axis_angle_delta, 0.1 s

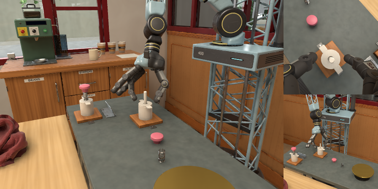R 597 63 102, 38 31 -87, 66 -75 2, 64, tips 0 -45 176, 30 118 162, 0 42 178, -30 120 161. Camera 1034 708 393, -51 -79 -34, -84 55 -2

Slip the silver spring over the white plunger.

position: 1.3 2.8 1.9; rotation: 0.00 0.00 -1.00 2.0; gripper: 6.4; thumb: 0.0 -0.1 0.0; index: 0.0 0.5 -0.4; ring: 0.0 0.5 -0.4
